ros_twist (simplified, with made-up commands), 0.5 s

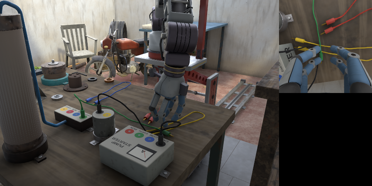R 838 365 46, -2 -16 -99, -99 16 -1, 24, tips 18 -20 147, 18 20 147, -18 20 147, -18 -20 147. Camera 1406 702 395, -73 -57 -38, -61 80 -1

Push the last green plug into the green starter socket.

twist: {linear: {x: 0.007, y: -0.003, z: -0.026}, angular: {x: 0.00, y: 0.00, z: 0.00}}
gripper: {position: 0.025}
thumb: {thumb_x: 0.000, thumb_y: 0.000, thumb_z: 0.000}
index: {index_x: 0.000, index_y: 0.000, index_z: 0.000}
middle: {middle_x: 0.000, middle_y: 0.000, middle_z: 0.000}
ring: {ring_x: 0.000, ring_y: 0.000, ring_z: 0.000}
